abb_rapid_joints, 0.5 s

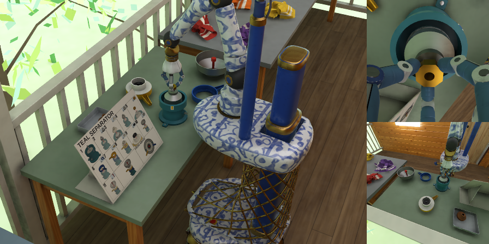R joints 22 16 24 130 -11 36 -167, 394 -6 925, -1 0 -100, -100 6 1, 27, tips 0 -19 146, 19 11 145, -20 12 146. Torso joints 543. Base. Camera -616 1555 2242, 40 -66 -64, -85 -52 1
MoveAbsJ [22.2,15.7,23.5,130.2,-10.9,36.2,-167.0], vmax, fine, tool0;
g_MoveTo 26.7;
Set_thumb [0.0,-18.9,145.6];
Set_index [18.6,11.2,145.4];
Set_middle [-20.5,11.7,145.6];
Set_torso [542.5];
Set_base [0.0,0.0,0.0];

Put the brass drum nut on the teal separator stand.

MoveAbsJ [21.9,15.6,23.5,130.6,-11.1,35.9,-166.6], vmax, fine, tool0;
g_MoveTo 11.9;
Set_thumb [0.0,4.6,132.1];
Set_index [-11.9,-4.3,124.8];
Set_middle [11.0,-7.3,123.7];
Set_base [0.1,0.0,0.0];
